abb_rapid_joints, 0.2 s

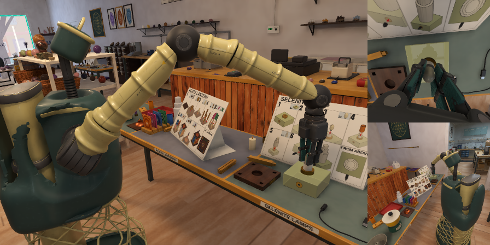R joints 135 6 -16 75 8 -61 157, 874 -419 118, 0 0 -100, 7 -100 0, 21. Torso joints 462. Base. Camera 235 -1080 593, 23 91 -35, 96 -27 -7
MoveAbsJ [135.2,5.7,-15.5,74.8,8.1,-60.8,156.7], vmax, fine, tool0;
g_MoveTo 21.4;
Set_torso [462.4];
Set_base [0.0,0.0,0.0];

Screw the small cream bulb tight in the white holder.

MoveAbsJ [135.1,5.7,-15.5,74.7,8.1,-60.8,156.7], vmax, fine, tool0;
g_MoveTo 45.6;
